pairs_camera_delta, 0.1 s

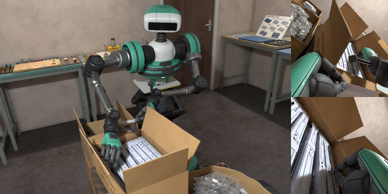R -130 271 913, -17 96 -21, 32 -15 -93, 0, tips 18 55 119, 21 65 128, 6 44 74, -10 41 66, -21 39 60. L -40 110 1157, -79 46 -41, -59 -39 70, 0, tips 15 -43 124, 17 -52 125, 7 -45 63, -10 -43 56, -22 -42 51. Base. Camera 1483, -5 -92 -40

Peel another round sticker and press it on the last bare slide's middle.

R: position x=+0 y=+1 z=+0 rotation rx=+0.1 ry=+0.0 rz=+0.0 thumb thumb_x=-1 thumb_y=-6 thumb_z=+2 index index_x=+0 index_y=-2 index_z=+0 middle middle_x=+0 middle_y=+0 middle_z=+0 little little_x=+0 little_y=+0 little_z=-1 | L: position x=+0 y=+0 z=+0 rotation rx=+0.0 ry=-0.1 rz=-0.1 thumb thumb_x=+3 thumb_y=-24 thumb_z=-11 index index_x=+5 index_y=+27 index_z=-14 ring ring_x=+0 ring_y=+1 ring_z=+1 little little_x=+1 little_y=+0 little_z=+1 | base forward=+0 left=+0 turn_left=+0.0
